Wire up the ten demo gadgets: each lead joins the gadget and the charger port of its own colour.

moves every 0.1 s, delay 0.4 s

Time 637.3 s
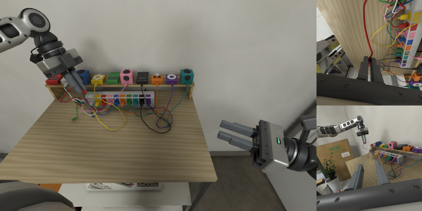C542 R540572301411500545545499589029e614572208 L435577342531593482549501587007e388533288 E525542

hold
hold
hold
R489502502500501501495 L502501499
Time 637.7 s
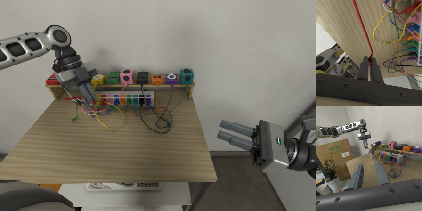C542 R540572301411500545545499589029e614572209 L441584340528593478559501581007e389535290 E525542

R476505505 L505502498
R463508508500501500500 L508504497
R455509511500502499500 L509505497
R452510511500503500500 L510505496
R452510512499503500500 L511505496
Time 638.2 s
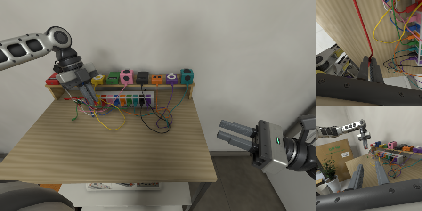C542 R537573302411499546546500589024e613574211 L442585340528593478559501581007e389535290 E525542

R452510513499503500500 L511505496
R452510514500503500500 L511505496e500498502
R452511514500504500500 L509504496
R453511515500504499500 L508503498
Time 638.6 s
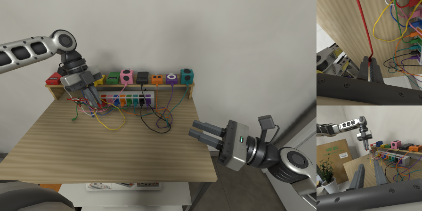C542 R518577306413499548548500587024e606579222 L446587338528593478559501581007e390536291 E525542

R454511517500504499500 L506503498
R454511518500504500500 L504502499
R455511519500504500500 L502501499
R456510521500504500500
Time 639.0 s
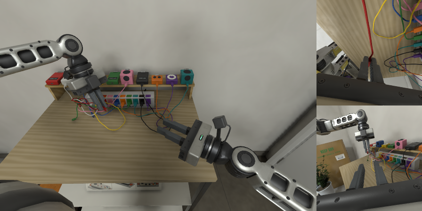C542 R497581312415499553553500585024e596581237 L450589337528593478559501581007e391536292 E525542

R461509521
R467509519499502499500
R477507515
R485504511
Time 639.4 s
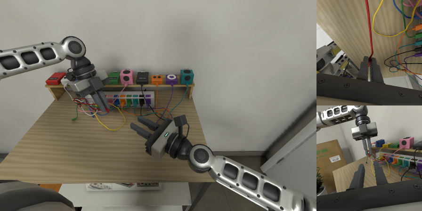C542 R477586320418499557557500582024e579582250 L452590336528593478559501581007e391536292 E525542

R493503505
hold
R501501500
hold
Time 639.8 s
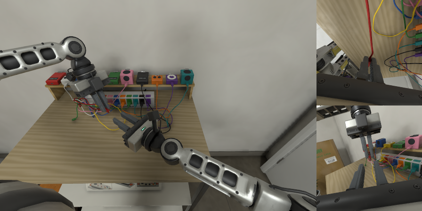C542 R464589327419500559559500581024e566584254 L452590336528593478559501581007e391536292 E525542

hold
hold
R495501504
R489502509
R483501513500500501500
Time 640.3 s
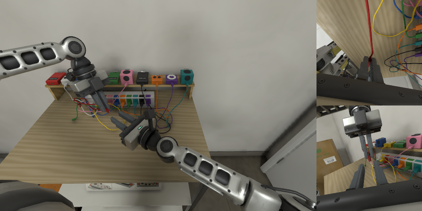C542 R463589328419500559559500581024e566584254 L452590336528593478559501581007e391536292 E525542

R481501515
R485502512
R491501507499500500500
R496500503
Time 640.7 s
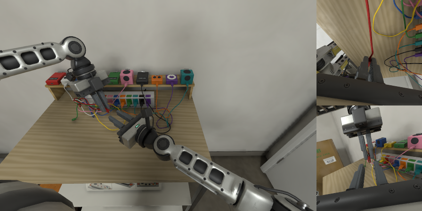C542 R458589331419500559559500581024e558586253 L452590336528593478559501581007e391536292 E525542

hold
hold
hold
R500500500500500500476
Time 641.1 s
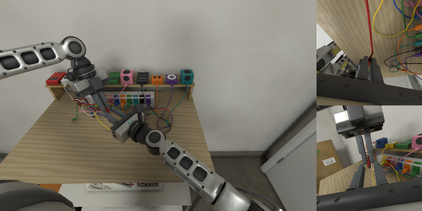C542 R454590335419500559559501581024e550587252 L452590336528593478559501581007e391536292 E525542

hold
hold
hold
hold
hold
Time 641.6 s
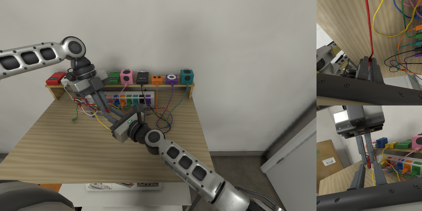C542 R454590335419500559559501581007e550587252 L452590336528593478559501581007e391536292 E525542

L500500500500500500522
hold
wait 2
L499501501499500498500
L498502501497500495500
